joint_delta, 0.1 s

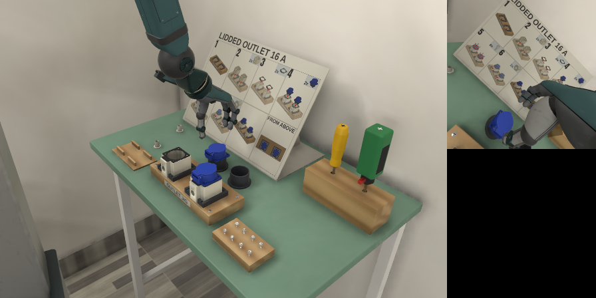R joints 77 61 103 -21 -1, 201 -545 117, -1 0 -100, 23 -97 0, 66, tips 16 6 125, 24 87 125, 7 87 126. Torso joints 838. Base. Camera -582 -176 608, 75 -38 -54, -44 -90 1

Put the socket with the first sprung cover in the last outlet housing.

R500524484492500501t500500500i500500500m500500500 B500500500
